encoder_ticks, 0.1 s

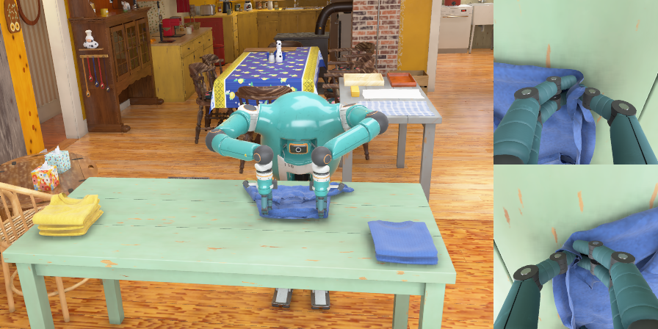R joints 113 44 -69 72 89 -94 -127, 607 -95 797, -4 1 -100, -100 0 4, 0, tips 0 -7 143, 12 5 144, -12 8 145. L joints 128 47 -98 73 -71 78 48, 610 111 795, -4 0 -100, 100 -1 -4, 0, tips 0 5 143, 12 -7 144, -12 -8 145. Torso joints 326. Base. Camera 2356 140 1661, -92 -16 -35, -15 99 -4
3329,2551,1267,2868,3060,976,600,0,0,-7,143,12,5,144,-12,8,145,3506,2588,929,2873,1242,2939,2596,0,0,5,143,12,-7,144,-12,-8,145,326,0,0,2048

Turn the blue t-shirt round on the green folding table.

3331,2553,1267,2871,3056,976,597,0,0,10,133,12,-7,139,-12,-7,139,3509,2591,926,2882,1237,2936,2609,0,0,-11,134,12,5,139,-12,6,138,326,0,0,2048
